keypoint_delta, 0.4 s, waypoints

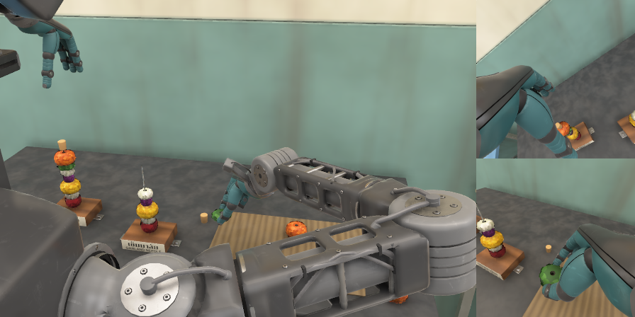R -41 559 861, -50 87 2, 3 0 100, 21, tips 16 20 124, 15 68 126, 6 43 68, -10 41 61. L -371 267 946, 0 100 0, -21 0 -98, 96, tips 15 12 123, 21 -106 124, 4 -106 125, -13 -107 122. Base. Camera 681, -1 44 90, 100 1 0

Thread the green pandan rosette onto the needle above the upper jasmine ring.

R453446530500501515500501485t499506499i501493499m500500501r500499501 L500500500 B499500500
